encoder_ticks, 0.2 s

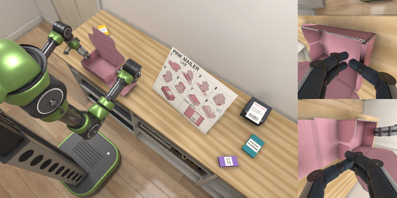R joints -4 2 101 11 -95 -87, 493 -62 105, 6 79 -62, -13 62 78, 0, tips 0 3 137, 12 3 147, -12 4 147. L joints 8 -5 110 -4 -94 -96, 461 197 85, 16 -57 -80, 7 82 -57, 0, tips 0 11 140, 12 -6 148, -12 -7 148. Torso joints 728. Base. Camera 57 -640 1117, 36 30 -88, 64 -77 0
2001,2068,3202,2176,969,1059,0,0,3,137,12,3,147,-12,4,147,2138,1985,3304,2008,973,956,0,0,11,140,12,-6,148,-12,-7,148,728,0,0,2048

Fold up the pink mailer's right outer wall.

2026,2065,3183,2181,988,1031,0,0,-6,142,12,6,148,-12,6,147,2139,1986,3296,2010,979,956,0,0,1,136,12,12,138,-12,13,138,727,0,0,2048
